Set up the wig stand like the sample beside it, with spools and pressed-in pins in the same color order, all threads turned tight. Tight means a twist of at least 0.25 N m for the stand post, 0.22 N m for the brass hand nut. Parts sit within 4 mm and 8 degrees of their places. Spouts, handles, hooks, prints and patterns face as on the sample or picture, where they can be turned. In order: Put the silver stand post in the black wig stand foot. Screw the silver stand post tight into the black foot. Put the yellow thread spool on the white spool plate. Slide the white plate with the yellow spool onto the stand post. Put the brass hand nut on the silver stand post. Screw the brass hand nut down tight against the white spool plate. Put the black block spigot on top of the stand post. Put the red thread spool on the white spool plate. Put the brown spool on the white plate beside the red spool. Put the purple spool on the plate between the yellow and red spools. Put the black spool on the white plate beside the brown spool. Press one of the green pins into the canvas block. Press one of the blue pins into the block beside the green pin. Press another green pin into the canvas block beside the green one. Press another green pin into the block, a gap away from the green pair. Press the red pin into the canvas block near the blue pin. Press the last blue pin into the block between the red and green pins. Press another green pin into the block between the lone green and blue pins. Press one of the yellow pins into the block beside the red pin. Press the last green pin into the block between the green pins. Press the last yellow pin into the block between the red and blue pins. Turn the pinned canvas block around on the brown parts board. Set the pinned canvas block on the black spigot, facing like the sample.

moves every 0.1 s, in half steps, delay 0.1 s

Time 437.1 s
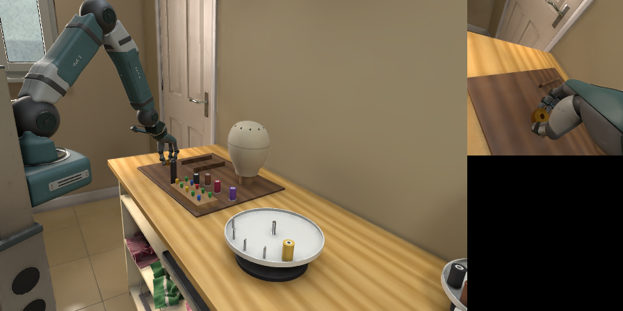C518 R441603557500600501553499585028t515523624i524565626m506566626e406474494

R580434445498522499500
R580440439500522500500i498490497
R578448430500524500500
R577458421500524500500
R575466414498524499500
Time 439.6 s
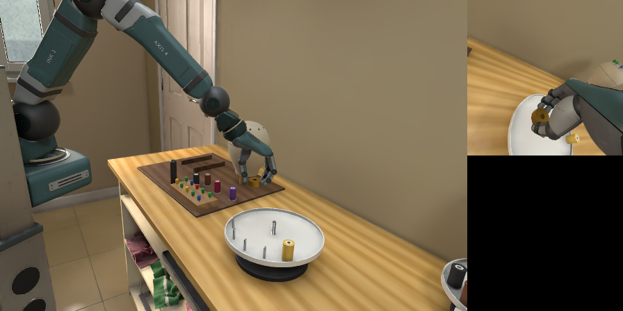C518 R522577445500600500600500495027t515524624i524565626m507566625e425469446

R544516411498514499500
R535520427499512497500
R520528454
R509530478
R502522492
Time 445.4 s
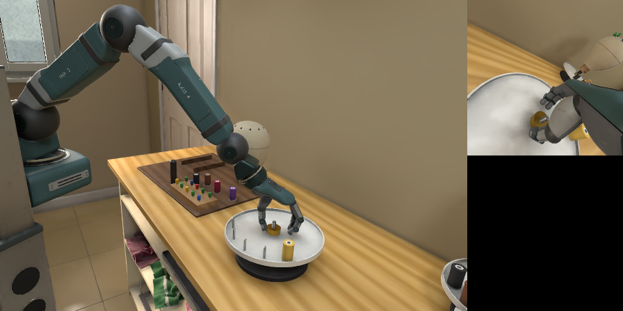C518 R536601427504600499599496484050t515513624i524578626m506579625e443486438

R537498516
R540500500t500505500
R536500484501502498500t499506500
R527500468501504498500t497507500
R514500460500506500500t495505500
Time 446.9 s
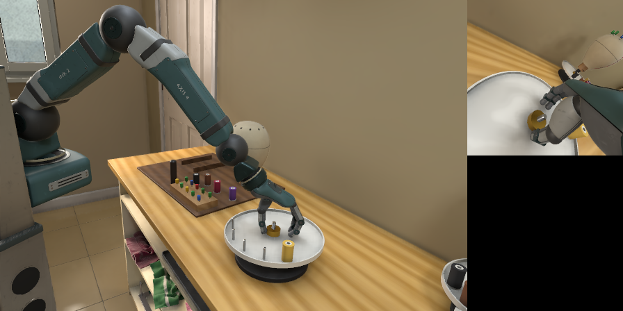C518 R535601425504600499598496483052t512511624i524578626m506579625e443487437

R527502527t503502500
R535500515t501504500
R538500499
R534500485t499503500
R526500470500504500500t498503500
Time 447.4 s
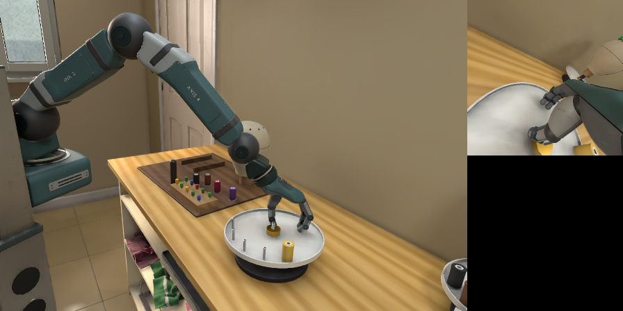C518 R543601429504600499599496486050t517513625i524578626m506579625e446490439

R514500462500506500500t497503500
R498500460500506500500t495501499
R482502463500506500500t494499499
R467502473t494496500
R459504485500504500500t495493500
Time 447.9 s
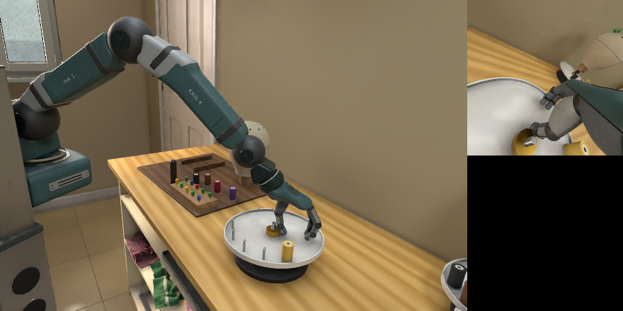C518 R544600420504600499598496481041t516523623i524578626m506579625e447492435

R458504502500500500500t498490501
R462504515t500490501
R470502530500496500500t503491501
R481502536500494500500t506493501
R492500527t508497501
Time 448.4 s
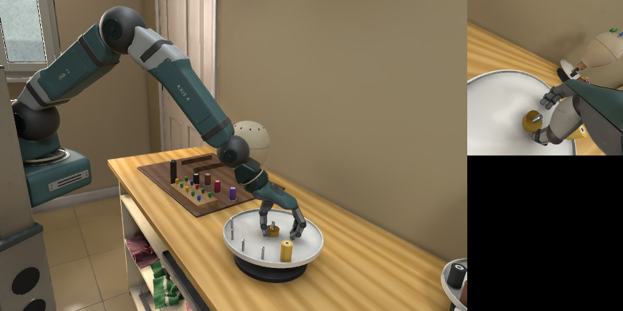C518 R535601422504600499598496482051t509512624i524578626m506579625e443487436

Rt507500501
Rt505503500
Rt503504500
Rt502505500
Rt501505500
Rt500505500
Rt500505499
Rt499506499
hold
R501500503t499506500
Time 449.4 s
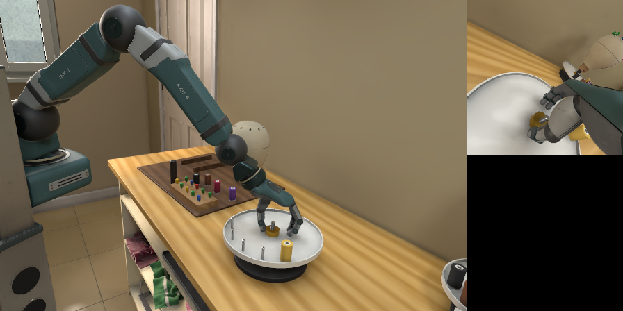C518 R535601425504600499598496483051t517513624i524578626m506579625e443486437

R509500513500498500500t498507500
R518500524500496500500
R531500522500494500500
R540500512t500508499
R541500496500500500500t499508499
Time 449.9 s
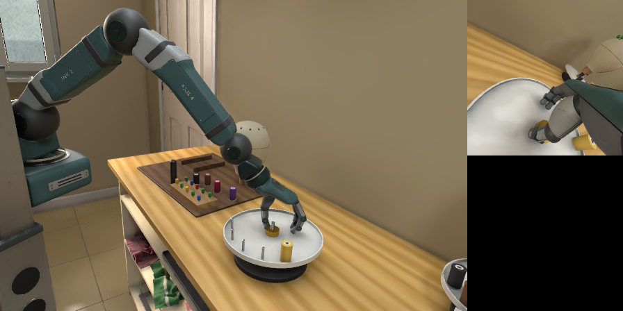C518 R538601429504600499599496486050t516513625i524578626m506579625e444488438

R536500480t497508499
R523500467500504500500t497504500
R510500461500506500500t496501500
R493500460501506498500t496497500
R480500464501506498500t496495500
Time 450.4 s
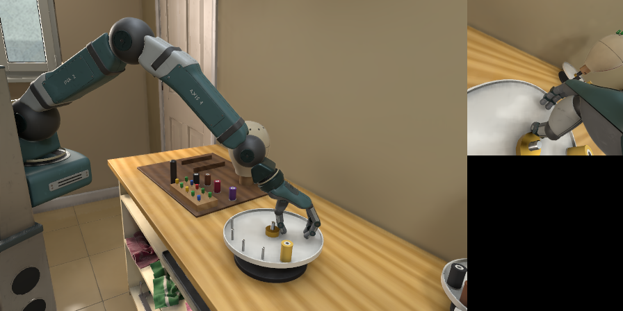C518 R545601422504600499598496482041t516523624i524578626m506579625e448493436

R467502477500504500500t497494500
R462502488500502500500t499493500
R461502505t500492501
R465500518500498500500t501493501
R478498531500496500500t503494501
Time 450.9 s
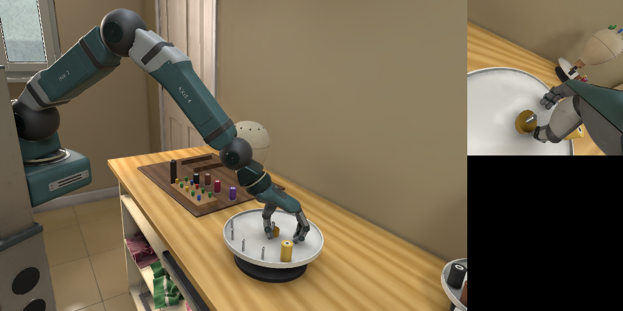C518 R536601419504600499598496479047t511517624i524578626m506579625e444489434

R488500538500494500500
R505500539500492500500t503500500
R518500537500492500500t503503500
R530500526t501503500
R538500514500498500500t501504500
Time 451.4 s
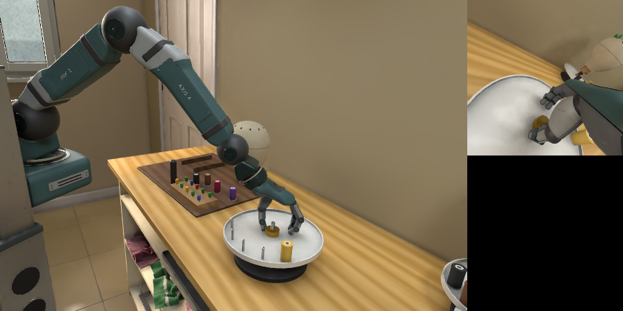C518 R536601428504600499599496485052t515512625i524578626m506579625e444487438

R540500498t500505500
R536500484500502500500t499506499
R527500468500504500500t497507499
R512500460500506500500
R496502459500506500500t494502500
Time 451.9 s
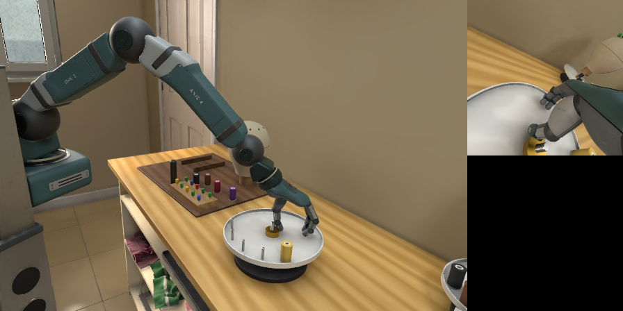C518 R545601425504600499599496484045t519519624i524578626m506579625e447492437

R480502462500506500500t494499500
R468502473500506500500t495496500
R460502486t496494501
R458502500t499492501
R462502515500498500500t501492501
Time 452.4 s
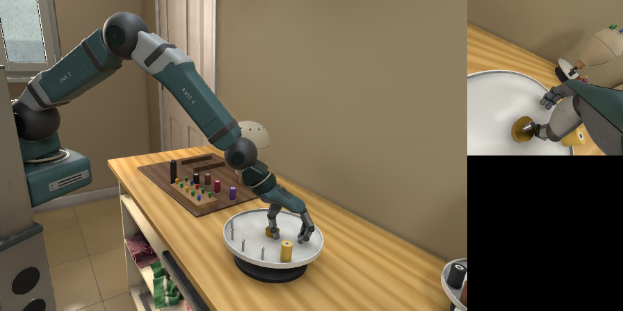C518 R539601418504600499598496479043t511521624i524578626m506579625e445490434

R472500529500496500500t502493500
R485502535500494500500t504494500
R494500525
Rt505499500
Rt503502500
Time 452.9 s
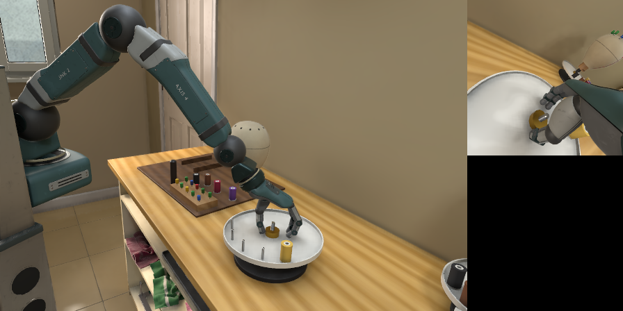C518 R534601424504600499598496482052t514512624i524578626m506579625e443486437

Rt501503500
Rt500503500
hold
Rt499502500
hold
Rt499502500
hold
R501500503
R509500513500496500500t500502500
R520500525500494500500
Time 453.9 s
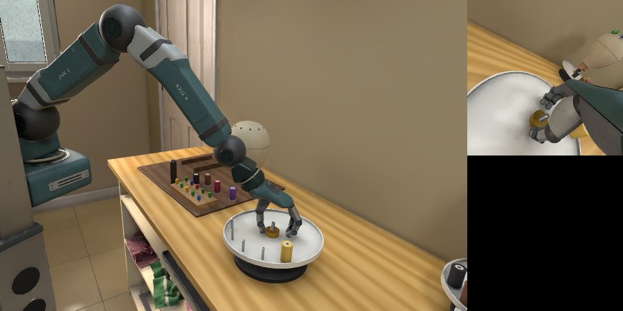C518 R534601424504600499598496482049t515514624i524578626m506579625e443486437

R530500524500494500500t501503500
R538500514t501505500
R540500498
R538500485500502500500t499507500
R528500471500504500500t497506500
